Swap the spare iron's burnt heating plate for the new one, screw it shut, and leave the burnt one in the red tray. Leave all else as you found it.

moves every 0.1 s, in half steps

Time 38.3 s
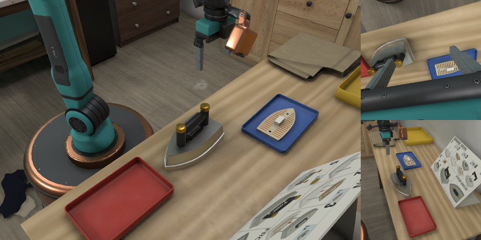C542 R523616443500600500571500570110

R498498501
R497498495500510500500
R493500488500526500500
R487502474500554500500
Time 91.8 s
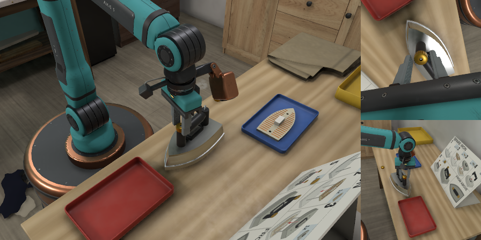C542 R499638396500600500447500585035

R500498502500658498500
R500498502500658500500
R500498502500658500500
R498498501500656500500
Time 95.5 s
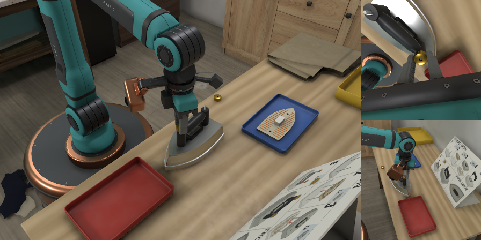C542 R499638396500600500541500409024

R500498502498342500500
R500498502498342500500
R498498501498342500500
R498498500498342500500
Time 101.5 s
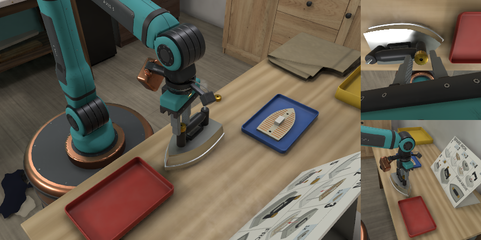C542 R499638396500600500447500415035

hold
R498498501500500500477
hold
hold
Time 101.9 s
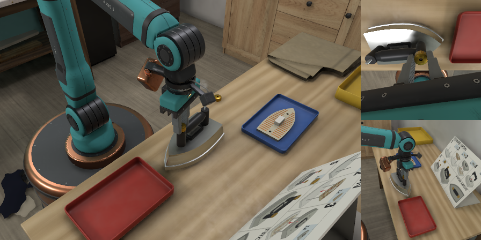C542 R499638396500600500447500415024

hold
R498498501500492500500
R498498501500454500500
R498496501500408500500
R498496501500370500500
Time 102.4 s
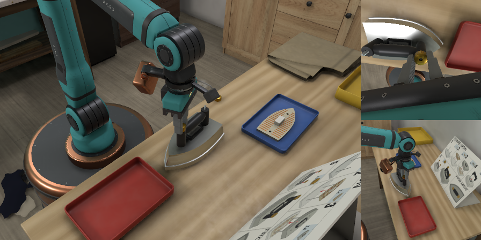C542 R499638396500600500463500407024

R498496501500352500500
R498496501500346500500
R498496501500344500500
R498496501500342500500
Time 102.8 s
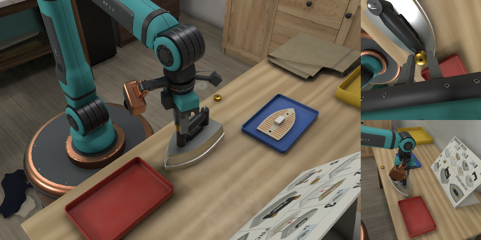C542 R499638396500600500550500413024

R498496501498342500500
R498496501498342500500
R498496501498342500500
R500496500498342500500
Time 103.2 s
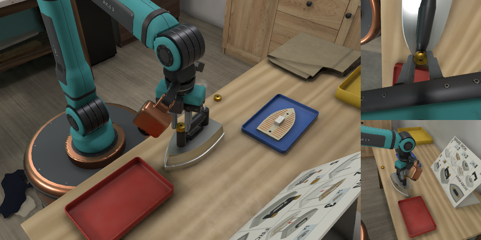C542 R499638396500600500595500469024

R500496500498342500500
R500496500498342500500
R500498500498342500500
R500498500498342500500
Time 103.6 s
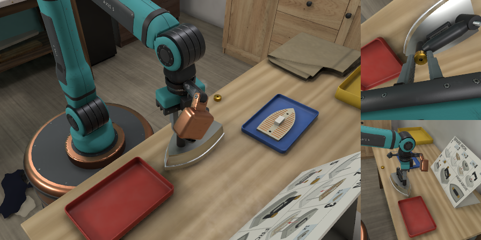C542 R499638396500600500587500550024

R500496500500344500500
R500496500500344500500
R500496500500342500500
R500496502500342498500
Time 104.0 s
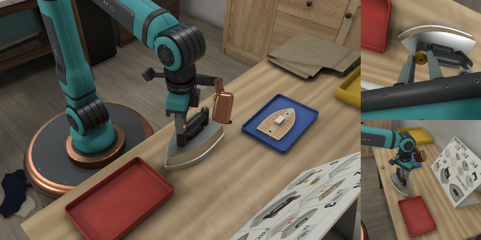C542 R499638396500600500511500599024

R500498502500342498500
R500498502500342498500
R500496502500342500500
R500496502500342500500
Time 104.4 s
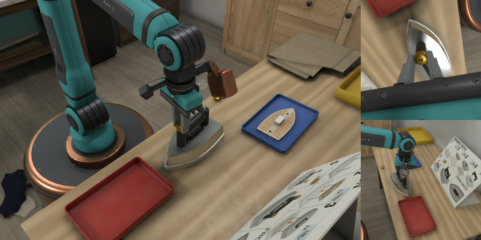C542 R499638396500600500441500581024

R500496502500342500500
R500496502500342500500
R500498502500342500500
R500498502500342500500
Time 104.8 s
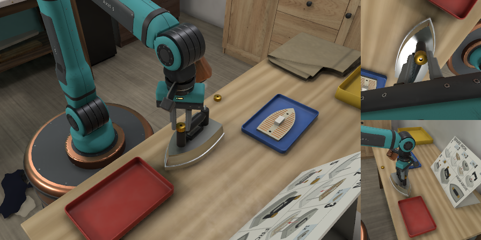C542 R499638396500600500400500500024

R500496502500350500500
R500498502500390500500
R500498502500434500510
hold
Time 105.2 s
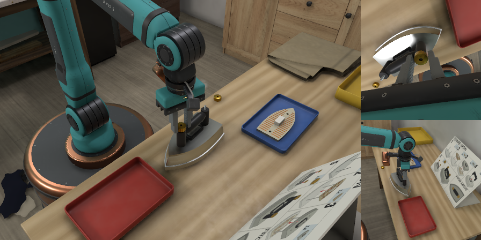C542 R499638396500600500415500447029

hold
hold
R498498501500508500500
R498496501500542500500
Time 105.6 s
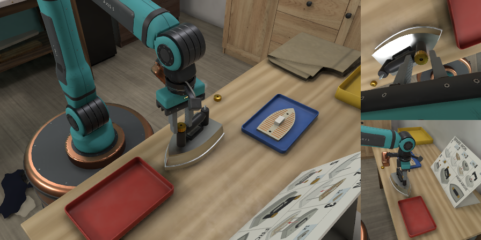C542 R500638397500600500417500444034

R498496501500582500500
R498498500500616500500
R498498500500632500500
R500498500500638498500
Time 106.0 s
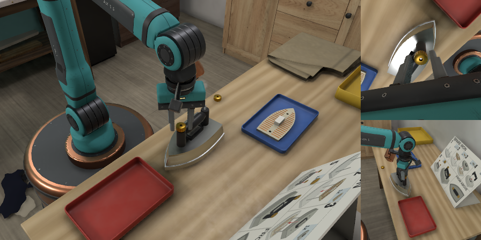C542 R499638396500600500400500490034

R500498502500640498500
R500498502500640498500
R498498501500640500500
R498498501500640500500
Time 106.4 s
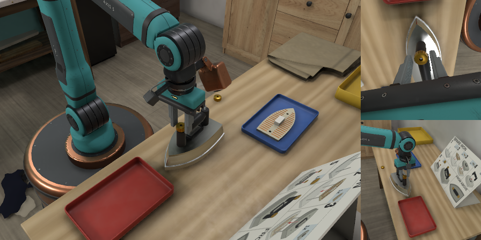C542 R499638396500600500426500567034

R498498501500640500500
R500498502500640500500
R500498502500632500500
R500498502498598500500
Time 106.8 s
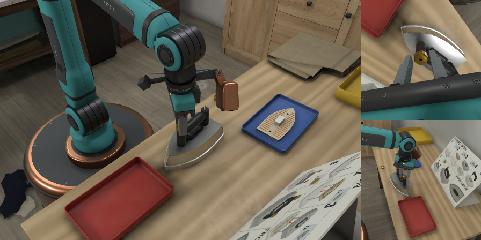C542 R499638396500600501489499599034

R498496501498558500500
R498496501
hold
hold
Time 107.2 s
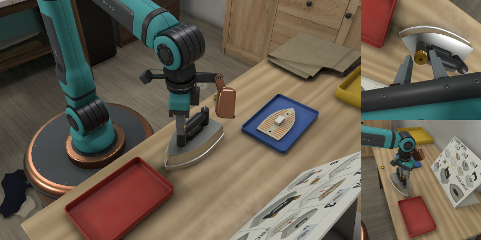C542 R499638396500600500507500600034

R500498502500500500478
hold
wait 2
R500498502500498500500
R500496502500484500500
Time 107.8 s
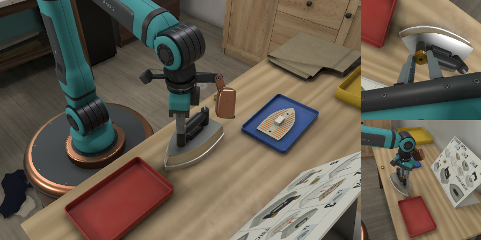C542 R499638396500600500507500600025

R500494502500462500500
R500494502500424500500
R500494502500388500500
R500494502500362500500
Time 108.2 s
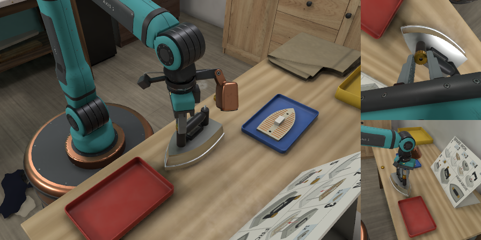C542 R499638396500600500476500597025

R500494502500350500500
R500494502500346500500
R500492502500344500500
R500492502500342500500
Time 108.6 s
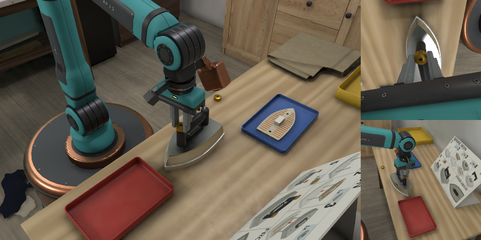C542 R499638396500600500419500559025

R500492502500342500500
R500492502500342500500
R500492502500350500500
R500492502500390500500
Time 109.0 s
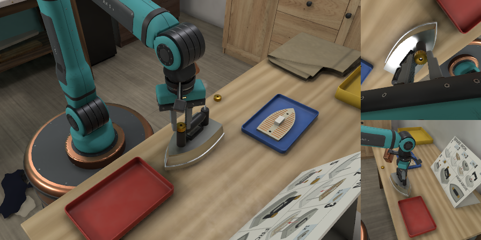C542 R499638396500600500402500479025

R500492502500436500500
hold
hold
hold
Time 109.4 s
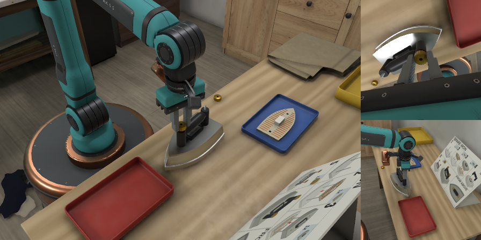C542 R499637397500600500417500444025

hold
R498480500
R499466496500502500500
R501468471500514500500
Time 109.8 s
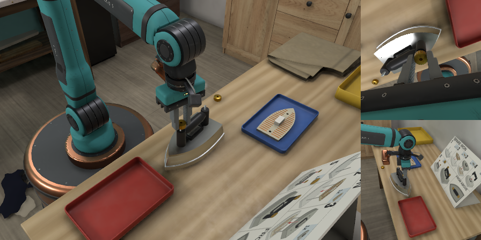C542 R499634396500600500417500445025

R501486441500532500500
R505518409500548500500
R506542386500560500500
R506558376498564500500
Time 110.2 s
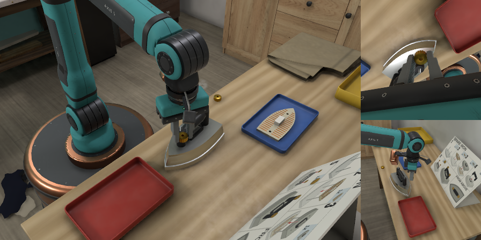C542 R501637383500600501406500466025

R505564372498568500500
R505566372498568500500
R505570374498568500500
R506576378498566500500
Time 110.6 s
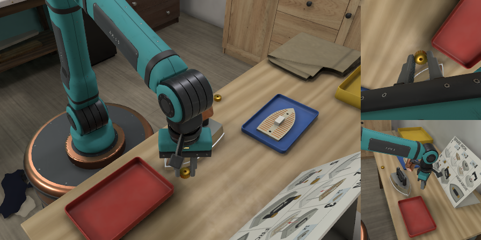C542 R502647363500600501400500502025

R505584392498560500500
R504582421498544500500
R501576453
R501558480
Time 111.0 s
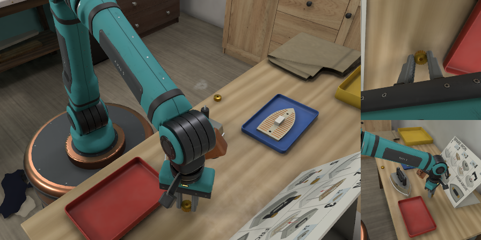C542 R502660351500600500403500524025

R499540496
R500522500
hold
R500502502
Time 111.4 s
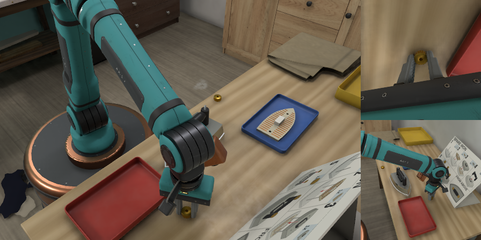C542 R502664350500600500403500525025

hold
hold
R500500502500500500515
hold
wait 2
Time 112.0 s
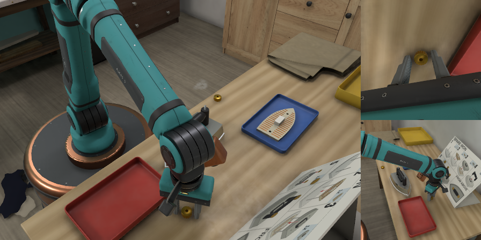C542 R502664350500600500403500525040

R500486502
R500466502
R499436514497502497500
R501406533494508490500
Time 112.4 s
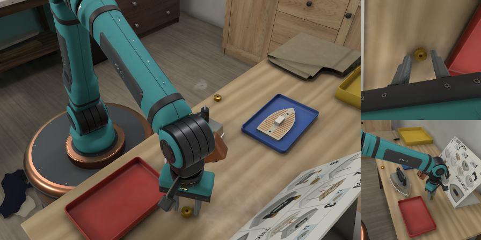C542 R502659351501600499403501526040

R499388559487514485500
R495382581485520478500
R487392600482524473500
R477410616482526471500
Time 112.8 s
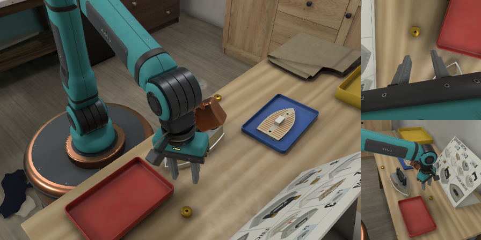C542 R502642363511599491407514535040

R466434628483526469500
R456458636483524467500
R459476640483524467500
R472484646485524466500
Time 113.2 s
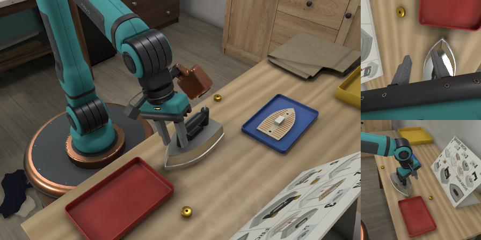C542 R496636383525594479416532545040

R499488646485524466500
R526486644488524464500
R542486627489520469500
R546486603492516473500
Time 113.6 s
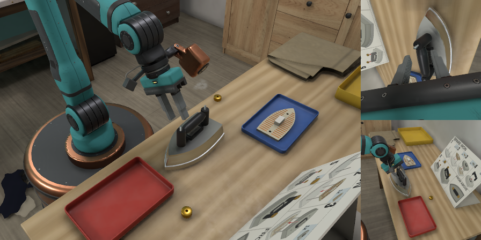C542 R498634402537588470428547551040

R537490572494510480500
R523494540
hold
hold
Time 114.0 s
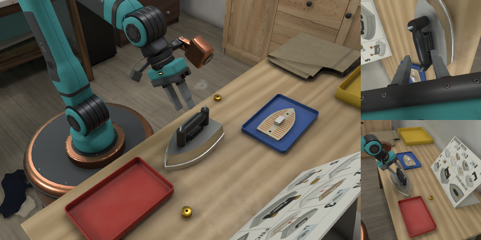C542 R503633411542584466435555553040

hold
hold
R507514496
R515532489
R525552481
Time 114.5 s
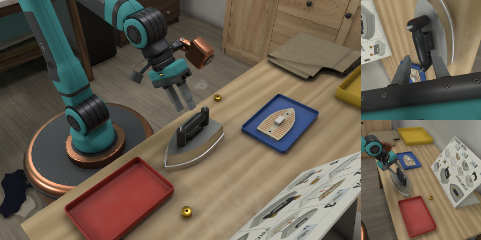C542 R504635410543584466435555553040

R530558476
R525552479
R520538484
R510522492
